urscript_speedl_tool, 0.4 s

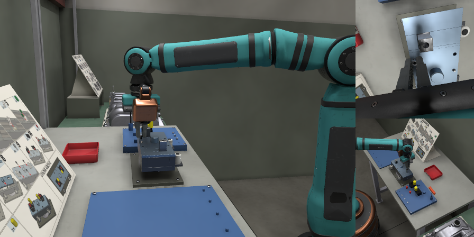R -107 254 854, 0 100 0, 97 0 26, 8. Camera 1241, 1 23 97, 100 -3 0

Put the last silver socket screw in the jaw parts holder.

speedl(in_tool([0.026, 0.032, -0.106, 0.00, 0.00, 0.57]), a=5)
rq_move(254)
